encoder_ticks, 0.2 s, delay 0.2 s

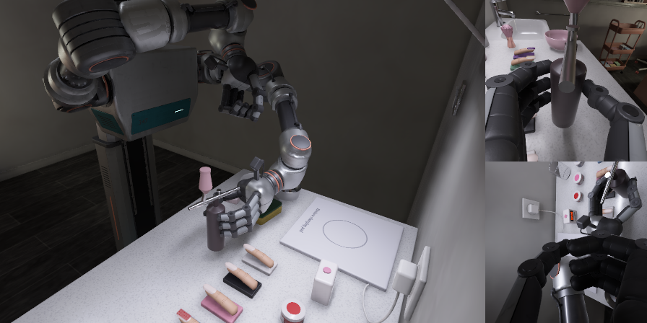R joints 115 20 -88 102 -112 114 75, 565 -125 1183, 63 -42 -65, -75 -10 -66, 0, tips 0 0 145, 23 11 108, 0 12 108, -23 11 108. L joints 94 -9 -122 49 -149 -51 -20, 575 -263 989, -23 -96 -16, -97 24 0, 34, tips 0 27 144, 23 -24 147, 0 -25 147, -23 -25 147. Torso joints 668. Camera 895 -662 1377, -49 75 -44, 83 56 3
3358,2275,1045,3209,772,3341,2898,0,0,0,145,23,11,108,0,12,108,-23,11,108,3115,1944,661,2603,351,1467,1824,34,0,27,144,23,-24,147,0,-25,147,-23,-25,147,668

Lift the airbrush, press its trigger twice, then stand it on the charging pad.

3387,2305,930,3228,779,3204,2900,0,0,0,145,23,11,109,0,11,108,-23,11,109,3156,2063,657,2718,399,1551,1785,19,0,5,137,23,-13,143,0,-13,144,-23,-13,144,668
